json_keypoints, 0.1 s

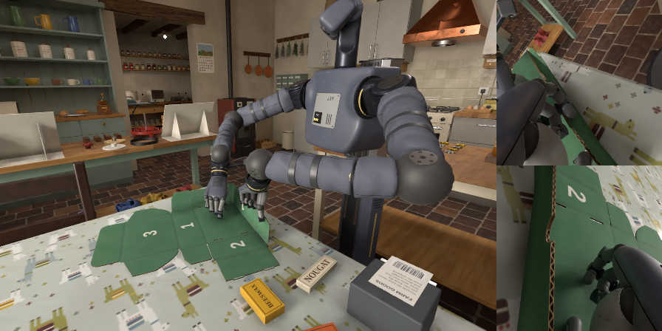R 493 -39 -2, 1 1 -100, 43 90 1, 26, tips 16 18 106, 16 74 107, 6 44 74, -10 40 66, -22 39 60. L 423 116 60, 0 0 -100, 22 97 0, 27, tips 16 -18 107, 16 -76 108, 6 -43 74, -10 -40 66, -22 -39 59. Base. Camera 699 728 433, -35 -88 -30, -93 38 -1
{"right": {"points": [492.0, -40.0, 118.4, 483.6, -60.1, -1.8, 503.1, -18.7, -1.4], "thumb": [16.2, 18.3, 106.3], "index": [16.4, 74.2, 107.1], "middle": [6.2, 43.7, 74.5], "ring": [-9.8, 39.9, 66.4], "little": [-21.6, 39.3, 60.0]}, "left": {"points": [422.7, 115.8, 180.5, 428.3, 138.3, 60.5, 417.9, 92.8, 60.5], "thumb": [16.1, -17.9, 106.8], "index": [16.3, -75.8, 107.8], "middle": [6.1, -43.3, 74.2], "ring": [-9.8, -40.1, 66.1], "little": [-21.6, -39.0, 59.3]}, "base": [0.0, 0.0, 0.000]}

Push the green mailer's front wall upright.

{"right": {"points": [492.5, -40.3, 96.9, 481.5, -62.9, -23.0, 502.5, -18.3, -23.2], "thumb": [16.3, 17.5, 108.1], "index": [14.5, 81.2, 111.1], "middle": [6.3, 43.7, 74.6], "ring": [-9.9, 40.0, 66.7], "little": [-21.4, 39.3, 60.1]}, "left": {"points": [421.8, 116.8, 178.4, 423.4, 139.7, 58.4, 421.1, 93.6, 58.4], "thumb": [16.3, -18.0, 106.7], "index": [16.1, -75.5, 107.4], "middle": [6.0, -44.2, 74.1], "ring": [-10.7, -40.2, 65.8], "little": [-21.4, -39.1, 59.3]}}
